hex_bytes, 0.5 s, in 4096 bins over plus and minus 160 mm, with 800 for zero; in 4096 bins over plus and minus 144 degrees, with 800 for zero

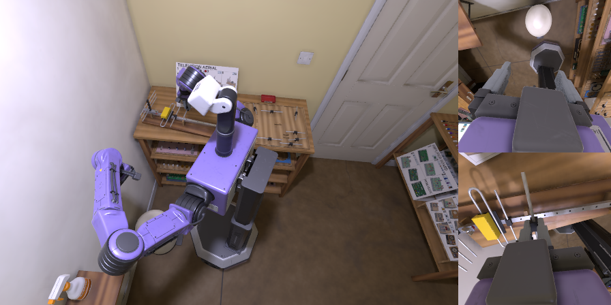R -200 1069 1051, 1 100 0, 98 -1 -21, 15. L -380 911 420, 0 100 0, 41 0 91, 94. Base. Camera 1233, 5 83 55, 100 -6 0

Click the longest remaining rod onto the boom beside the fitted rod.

76E6E2A27800800800FFF800800800800800800000800800800
